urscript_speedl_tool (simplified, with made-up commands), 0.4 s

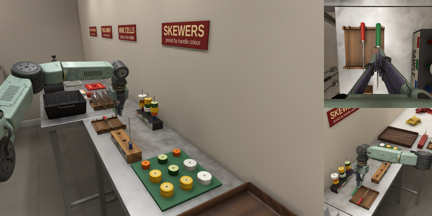R -231 405 1036, -15 95 28, 88 0 48, 2. Camera 489, 0 35 94, 100 0 0

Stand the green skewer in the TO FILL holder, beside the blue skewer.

speedl(in_tool([-0.137, -0.036, -0.130, -0.01, -1.27, -0.01]), a=5)
rq_move(255)
